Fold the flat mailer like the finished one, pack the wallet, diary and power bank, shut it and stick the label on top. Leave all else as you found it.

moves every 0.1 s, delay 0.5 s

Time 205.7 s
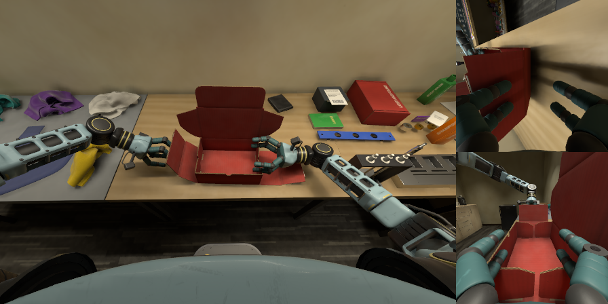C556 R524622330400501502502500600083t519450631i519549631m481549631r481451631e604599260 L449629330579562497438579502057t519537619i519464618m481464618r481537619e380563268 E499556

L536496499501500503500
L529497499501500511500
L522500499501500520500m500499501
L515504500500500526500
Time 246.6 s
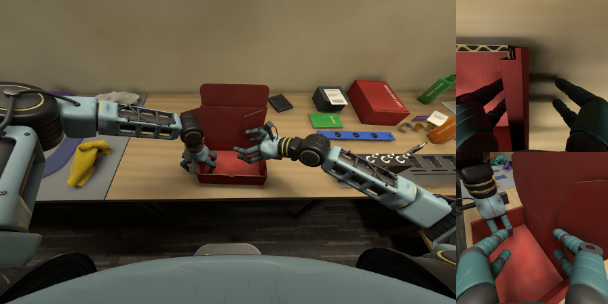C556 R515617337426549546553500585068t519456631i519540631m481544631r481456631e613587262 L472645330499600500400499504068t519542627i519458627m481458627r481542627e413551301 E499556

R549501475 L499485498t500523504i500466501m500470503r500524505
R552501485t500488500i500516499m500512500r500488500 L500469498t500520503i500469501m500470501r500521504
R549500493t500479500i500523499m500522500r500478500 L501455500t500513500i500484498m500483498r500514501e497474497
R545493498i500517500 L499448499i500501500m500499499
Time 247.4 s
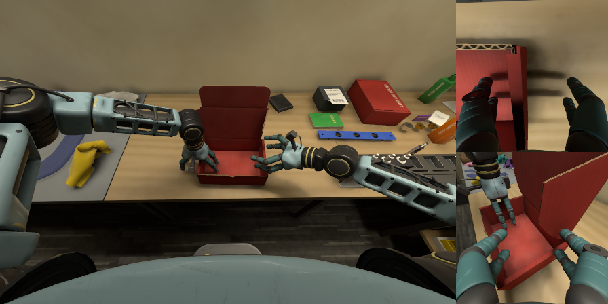C556 R531617328426549545552500585087t519450632i519554631m481549631r481451632e623571251 L472639329497600500400497504112t519563631i519429630m481431631r481563632e412549299 E499556

R547460512e500469484 L467468462499500496500
R539467509e499482487 L471474467500500496500e463490467
R524480505e500492491 L482485478
hold
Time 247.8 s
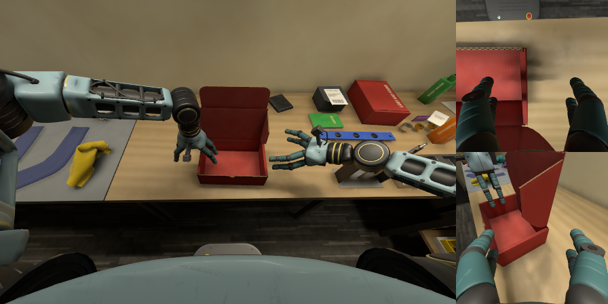C556 R547612329426550545553500585112t519434631i519567631m481566631r481434631e626556246 L471622328496600501400496504112t519566631i519433631m481433631r481566631e409540297 E499556

hold
hold
hold
hold
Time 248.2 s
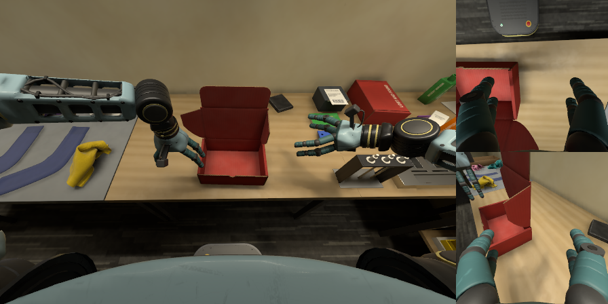C556 R562599334426550546553500585112t519434631i519566631m481566631r481434631e627544242 L462611317501600501400501504112t519566631i519434631m481434631r481566631e396536287 E499556

hold
R499500498 L498499498
R499500497
L498499498
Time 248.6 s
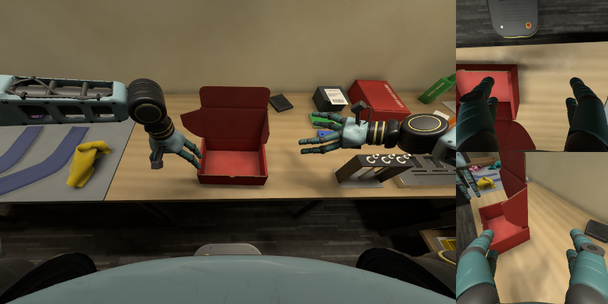C556 R563598334426549546553500585112t519434631i519566631m481566631r481434631e626543241 L461610316501600500400501504112t519566631i519434631m481434631r481566631e393535284 E499556

hold
hold
hold
L499500499
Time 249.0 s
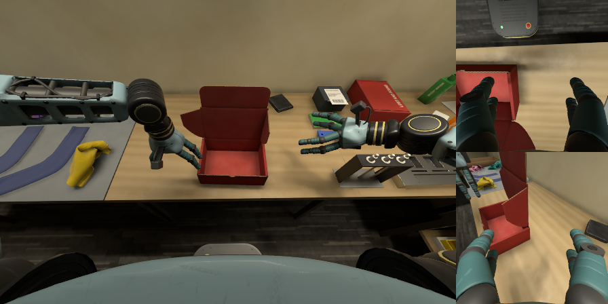C556 R563598334426549546553500585112t519434631i519566631m481566631r481434631e626543241 L461610316501600500400501504112t519566631i519434631m481434631r481566631e393535284 E499556

hold
hold
hold
hold
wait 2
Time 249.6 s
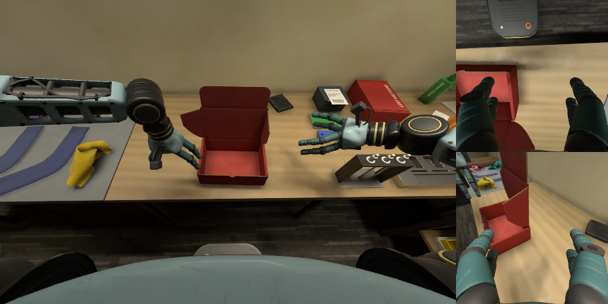C556 R563598333426549546553500585112t519434631i519566631m481566631r481434631e626543241 L460610315501600500400501504112t519566631i519434631m481434631r481566631e393535284 E499556

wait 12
B502495507
B508484522
B516471541
B522462554
L505500502499500501500 B524458560
L502500501 B523460557
B518467547
B511480530
